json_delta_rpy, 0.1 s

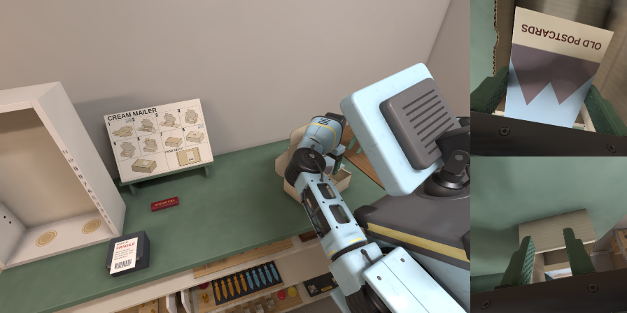R 557 -308 115, -5 61 -79, -100 -7 0, 36. L 534 -101 120, 1 1 -100, 100 6 1, 89. Base. Camera 8 561 753, 74 -34 -58, -47 -88 -8

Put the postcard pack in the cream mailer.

{"left": {"grip": 0.74}}
